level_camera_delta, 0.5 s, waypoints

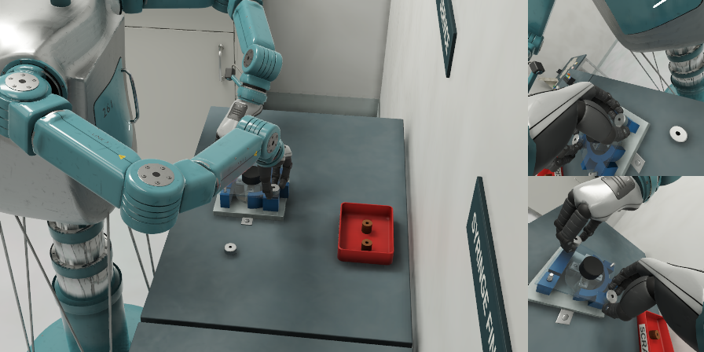R 24 988 1259, 1 100 -1, 45 0 89, 27, tips 15 25 125, 24 68 126, 6 67 125. L -68 990 1360, 1 100 0, 51 -1 86, 26, tips 16 -27 124, 24 -68 126, 6 -67 125. Base. Camera 1062, 0 61 80, 100 0 0

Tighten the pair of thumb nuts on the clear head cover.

R501501500500412501501t500500500i500501500m500500500 L498500500500413500502t499501500i500499500m500499500 B500500500
